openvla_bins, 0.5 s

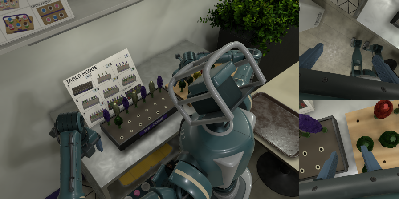R 165 -102 1364, -15 48 87, 78 -48 40, 52. L -210 211 815, 6 70 71, 53 -62 57, 110. Base. Camera 1897, -6 -70 -71

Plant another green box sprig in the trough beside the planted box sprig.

151 118 142 128 128 128 121 128 128 128 128 128 128 255 128 128 128
